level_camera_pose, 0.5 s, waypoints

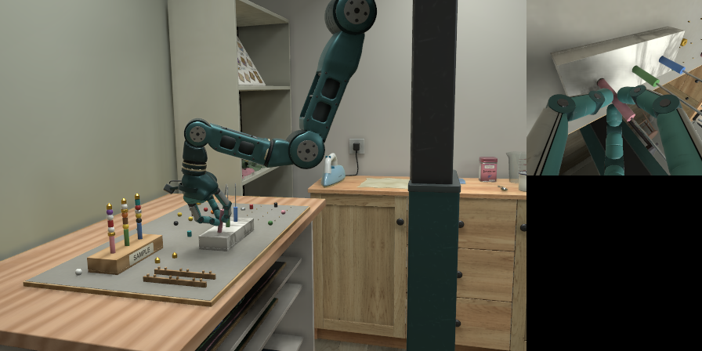R -126 318 1294, 36 83 44, 68 -55 48, 9, tips 0 -11 152, 12 7 153, -12 7 152. Base. Camera 405, 0 16 99, 100 3 0
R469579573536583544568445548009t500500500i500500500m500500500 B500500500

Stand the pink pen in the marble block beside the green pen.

R469580573539581543566442548000i490497496m510498496
